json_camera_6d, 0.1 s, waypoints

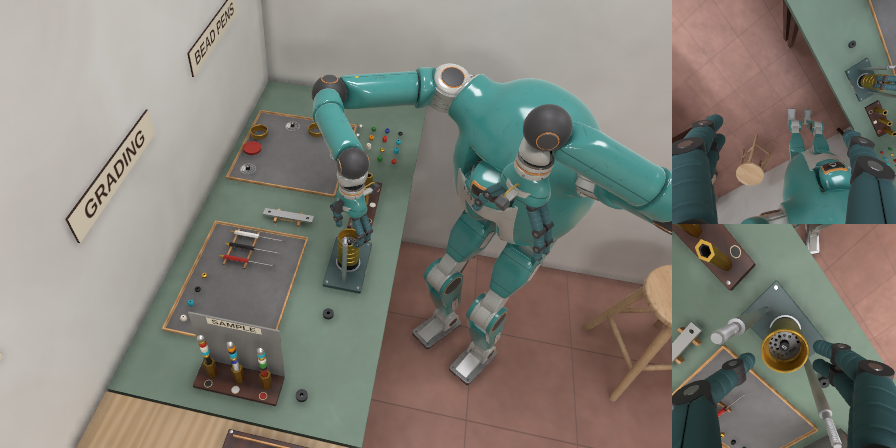R 34 20 1421, -2 66 75, 64 59 -50, 64, tips 0 -41 145, 12 40 147, -12 40 147. L 323 5 1036, -2 66 75, -65 -58 49, 126, tips 0 75 145, 12 -74 147, -12 -74 147. Base. Camera 1222, 2 -66 -75
{"right": {"position": [0.034, 0.020, 1.421], "rotation": [0.772, -0.467, 0.431, 0.635, 0.586, -0.503], "gripper": 0.064, "thumb": [0.000, -0.041, 0.145], "index": [0.012, 0.040, 0.147], "middle": [-0.012, 0.040, 0.147]}, "left": {"position": [0.323, 0.005, 1.036], "rotation": [-0.758, 0.483, -0.438, -0.652, -0.579, 0.490], "gripper": 0.126, "thumb": [0.000, 0.075, 0.145], "index": [0.012, -0.074, 0.147], "middle": [-0.012, -0.074, 0.147]}, "base": [0.000, 0.000, 0.000]}

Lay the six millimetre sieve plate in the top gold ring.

{"right": {"position": [0.034, 0.016, 1.416], "rotation": [0.774, -0.467, 0.428, 0.633, 0.586, -0.506], "gripper": 0.064, "thumb": [0.000, -0.041, 0.145], "index": [0.012, 0.039, 0.147], "middle": [-0.012, 0.040, 0.147]}, "left": {"position": [0.323, 0.005, 1.036], "rotation": [-0.758, 0.483, -0.439, -0.652, -0.577, 0.492], "gripper": 0.126, "thumb": [0.000, 0.075, 0.145], "index": [0.012, -0.074, 0.147], "middle": [-0.012, -0.074, 0.147]}, "base": [0.000, 0.000, 0.001]}
